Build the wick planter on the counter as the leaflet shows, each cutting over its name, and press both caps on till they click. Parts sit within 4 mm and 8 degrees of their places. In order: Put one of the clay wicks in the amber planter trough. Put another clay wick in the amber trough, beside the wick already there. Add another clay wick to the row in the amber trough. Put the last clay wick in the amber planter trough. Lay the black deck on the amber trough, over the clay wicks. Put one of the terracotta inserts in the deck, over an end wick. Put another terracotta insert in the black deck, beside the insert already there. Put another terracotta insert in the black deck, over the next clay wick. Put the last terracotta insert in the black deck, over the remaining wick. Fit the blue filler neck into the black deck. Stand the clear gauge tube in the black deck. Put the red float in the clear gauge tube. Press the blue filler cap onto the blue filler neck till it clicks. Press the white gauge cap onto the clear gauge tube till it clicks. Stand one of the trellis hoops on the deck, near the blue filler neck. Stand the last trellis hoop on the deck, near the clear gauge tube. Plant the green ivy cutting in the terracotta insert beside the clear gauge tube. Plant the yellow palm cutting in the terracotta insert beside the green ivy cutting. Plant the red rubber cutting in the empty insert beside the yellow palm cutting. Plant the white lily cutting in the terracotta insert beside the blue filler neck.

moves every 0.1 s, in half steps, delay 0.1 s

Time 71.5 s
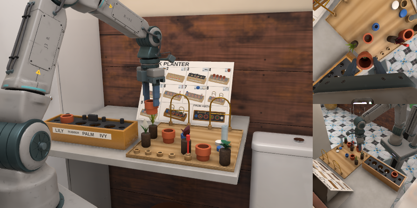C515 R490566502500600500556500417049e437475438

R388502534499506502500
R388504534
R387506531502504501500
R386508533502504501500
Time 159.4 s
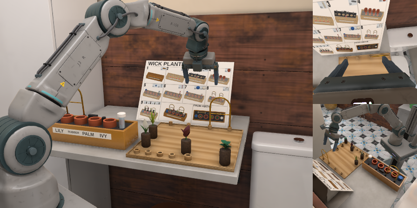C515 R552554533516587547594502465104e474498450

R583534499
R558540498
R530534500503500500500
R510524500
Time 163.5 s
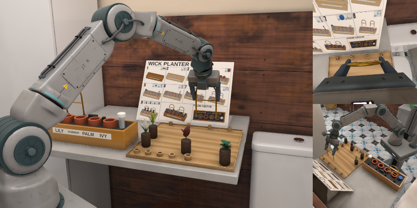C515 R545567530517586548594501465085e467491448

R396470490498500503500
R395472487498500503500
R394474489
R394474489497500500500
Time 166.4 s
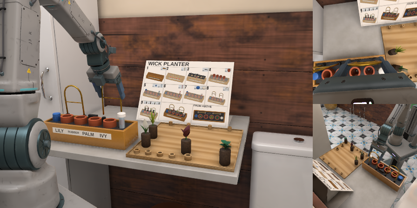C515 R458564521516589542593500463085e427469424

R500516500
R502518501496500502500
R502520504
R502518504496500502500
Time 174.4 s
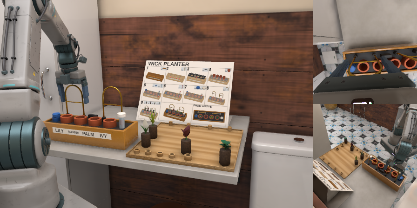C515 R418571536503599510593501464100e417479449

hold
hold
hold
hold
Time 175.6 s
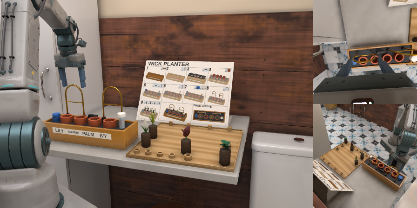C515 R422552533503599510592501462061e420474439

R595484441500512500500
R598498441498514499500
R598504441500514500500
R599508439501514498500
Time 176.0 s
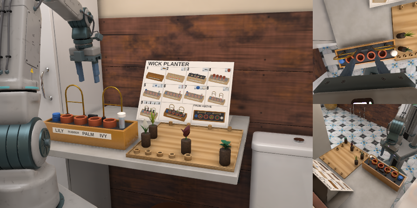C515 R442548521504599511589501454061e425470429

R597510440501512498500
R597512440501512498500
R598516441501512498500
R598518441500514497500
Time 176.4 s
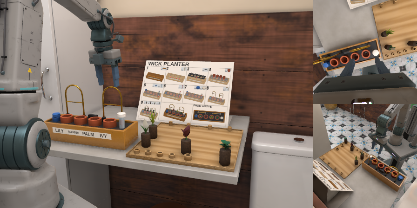C515 R462551509506599512584502446061e429468423

R597518442500514497500
R597518440501514498500
R597520440501512498500
R597522440500512500500
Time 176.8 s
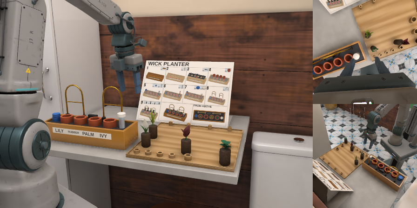C515 R480554498508599512579501439061e432468421

R597522442501512498500
R597522442501514498500
R595522441500514497500e525510521
R595524441500514497500
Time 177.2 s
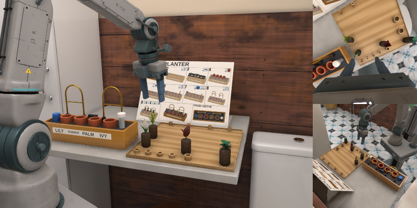C515 R503559484509599512572501431061e438469423

R594524443501512498500
R597524440501512498500
R595526441501512498500
R594528443501514498500
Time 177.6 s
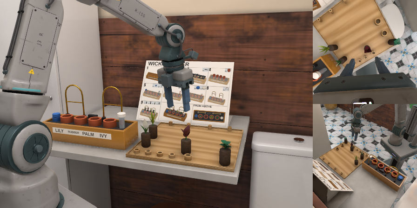C515 R523565472511599511566501425061e447473428

R594530443501514498500
R594534443501512498500
R590538445501512498500
R572542456501510498500
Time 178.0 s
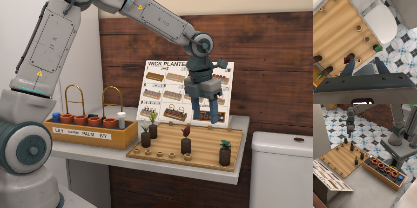C515 R543571461513599511559502419061e460479431

R550544470500506497500
R523536485500504497500
R508524496
R500514500
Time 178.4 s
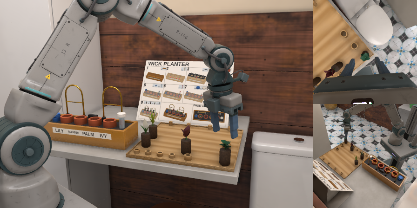C515 R552580455514598511555502416061e467483433

R500506500
R500502500
hold
hold
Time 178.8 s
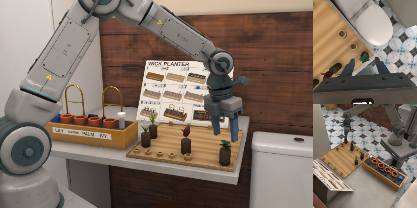C515 R552581455514598511555501416061e467483433

R500502500
hold
hold
hold
R499516502
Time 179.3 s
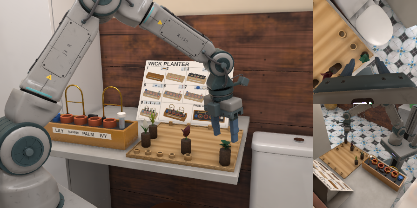C515 R552581455514598511555501416061e467483433

R499536502500498500500e511512513
R499548502e517516515
R500548500e516516512
R501534498
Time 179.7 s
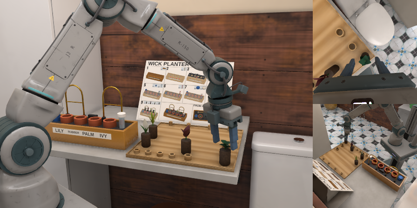C515 R552590455514598511555501417061e470486435

R500522500
hold
R498502499
hold
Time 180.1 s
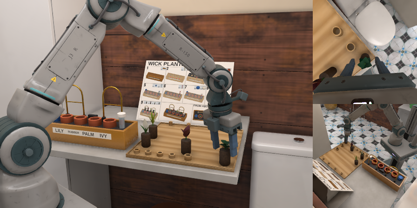C515 R552593455514598511555501417061e471487436

R500500500500500500460
R500500500500500500460
R500500500500500500460
R500500500500500500490
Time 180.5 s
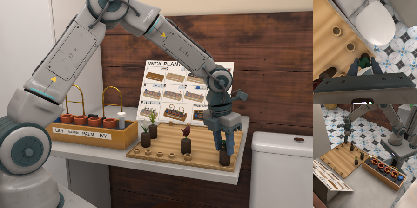C515 R552593455514598511555501417036e471487436

R500500500500500500490
R500500500500500500490
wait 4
R500480500
R496456502
R484430508
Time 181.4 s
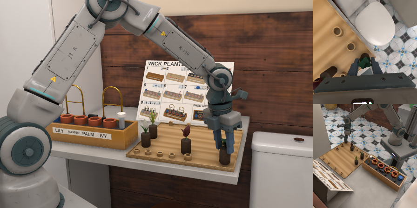C515 R552589455514598511555501417036e469485435

R467416518
R449416529
R432424539
R418438547
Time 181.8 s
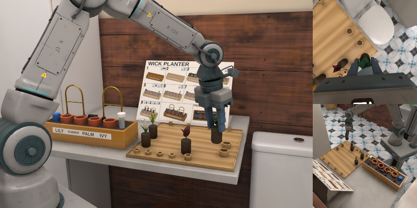C515 R542572461515598511555501417036e457477431

R413450550
R409462552
R406468553
R403474555
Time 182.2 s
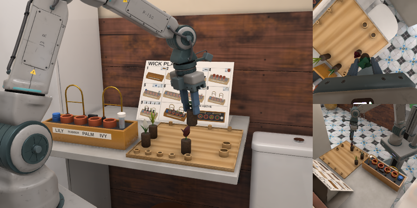C515 R523563471514598511555501417036e443471426

R403478555
R404482556
R404484556
R401488557
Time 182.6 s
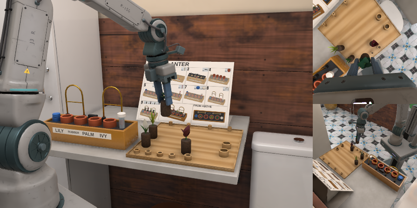C515 R502559483514598510555501417036e435468421

R401490557500502500500
R401494557
R401496557
R401500557
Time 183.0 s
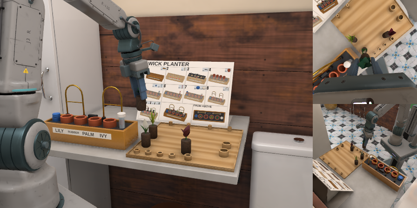C515 R481557494515598510554500416036e430468419

R404504556
R404514556
R409526552
R432540539
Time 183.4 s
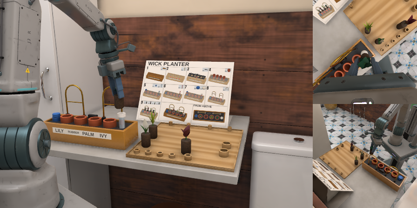C515 R464559504515598509554500416036e427468422

R458548524
R480542510
R495528504
R500514500
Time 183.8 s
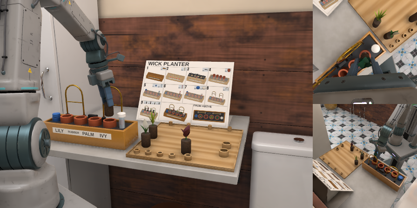C515 R456569509514599510554500416036e425470429

R501506498
hold
hold
Re493500502
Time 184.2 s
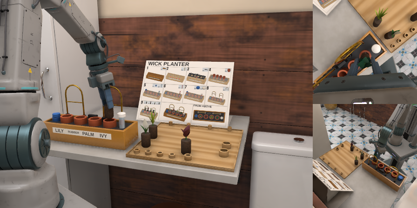C515 R456569509514599510554500416036e425470429

R500502500
hold
hold
hold
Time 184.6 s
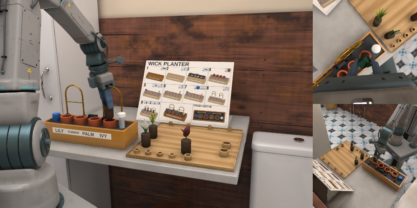C515 R456570509514599510554500416036e424470430

R500498500
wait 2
R501506498
R501514498
R500516500
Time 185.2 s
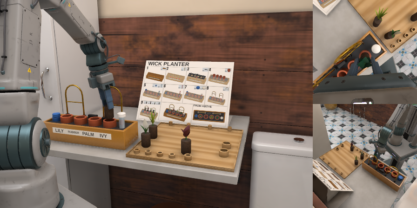C515 R456571509514599510555500416036e424470430

R502516501
R500522500
R500530500
R500536500
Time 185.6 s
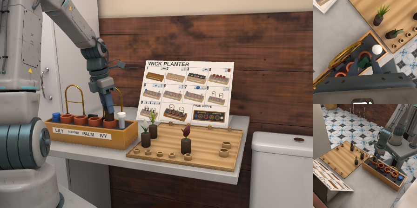C515 R456576509514599510554500416036e424471433

R500534500
R500526500
R500516500
R501508498
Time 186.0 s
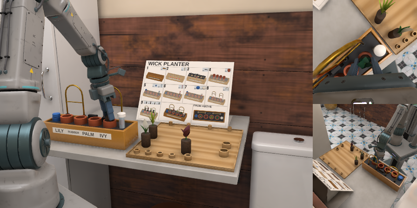C515 R456581509514599510554500416036e424473436

hold
hold
hold
R500500500500500500511
hold
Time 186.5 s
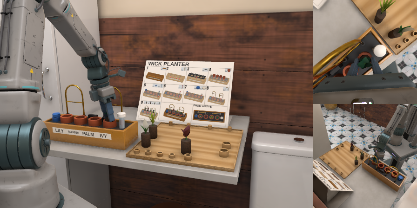C515 R456582509514599510554500416036e424473436

hold
hold
R498490499
R497470498
R494442495
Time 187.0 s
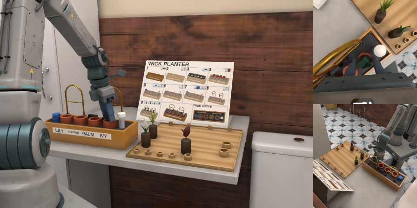C515 R456580509514599510554500416047e424472434

R495418494
R500400497500498500515
R510392500500496500500
R529400504500492500500
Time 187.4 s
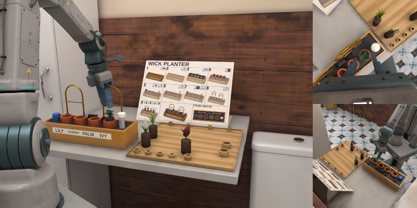C515 R455562508514598510555501417060e425469424

R554414508500486500500
R579448511499478502500
R595492516499472502500
R603532516500470500500
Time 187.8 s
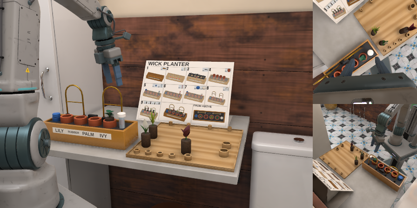C515 R467547510512599512565501424062e428469426

R598554515501472498500
R592564513501474498500
R585570513500474500500
R572572511500480500500
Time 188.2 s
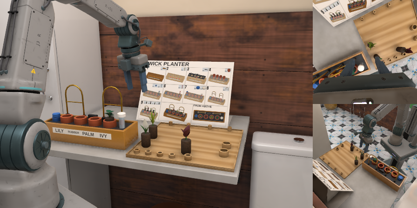C515 R487559513510598515579501439062e437474437

R548570506501486498500e528524540
R525554503501492498500
R507536500
R501520498
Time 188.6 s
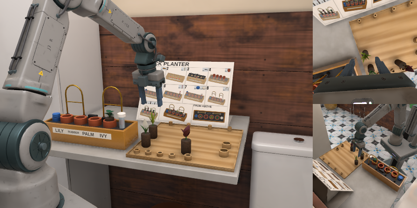C515 R496571515508598516584501446062e441478443

R500510500
R499504502
hold
hold
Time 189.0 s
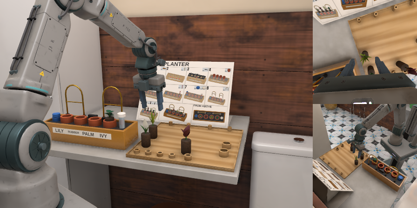C515 R496574515508598516584501446062e441478444

hold
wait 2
R501520498
R500540500
R500554500
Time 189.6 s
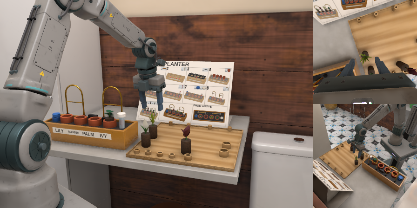C515 R496576515508598516584501446062e442479445

R500558500
R498558499
R498552499
R500536500
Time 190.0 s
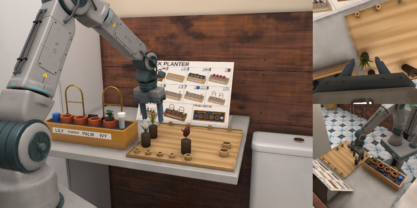C515 R496588515508598516584501446062e444483450

R500522500
R500510500
hold
hold
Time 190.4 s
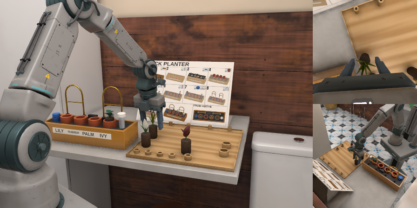C515 R496592515508598516584501446062e445484451

R501500498500500500460
R500500500500500500460
R500500500500500500460
R500500500500500500467
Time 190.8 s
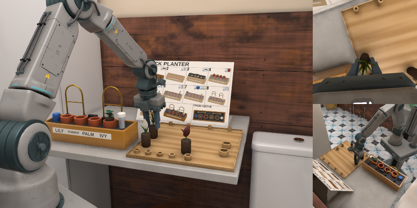C515 R496592515508598516584501446032e445484451

hold
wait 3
R500480500
R500458500
R497430500
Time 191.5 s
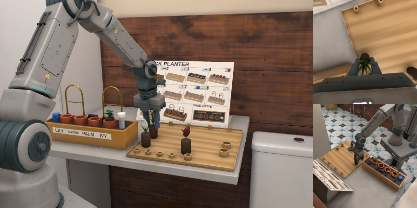C515 R496590515508598516584501446032e444482449

R493414500
R488400499500498500500
R481396499
R473396500499496502500
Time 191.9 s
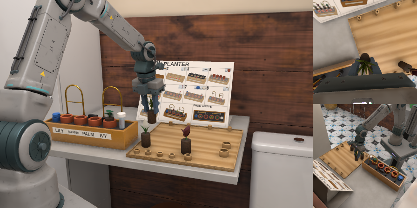C515 R494571515509598516585501447032e440476441

R463400500499496502500
R450408500500494500500
R438414499500492500500
R423426500500490500500
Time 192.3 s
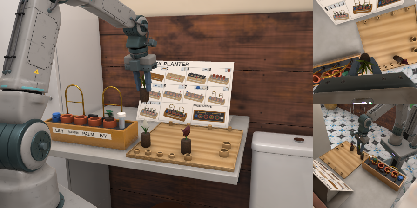C515 R486551514508598516587501450032e434472432

R413440500500490500500
R403458500500488500500
R398472500500488500500
R396494500500488500500
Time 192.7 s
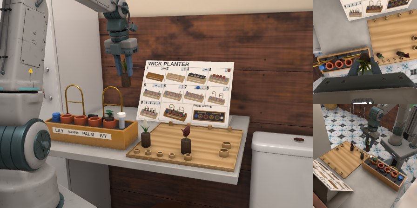C515 R467540514507598517590501457032e429468423

R397514501500488500500
R410544501500488500500
R427570501502490501500
R450588500502494501500
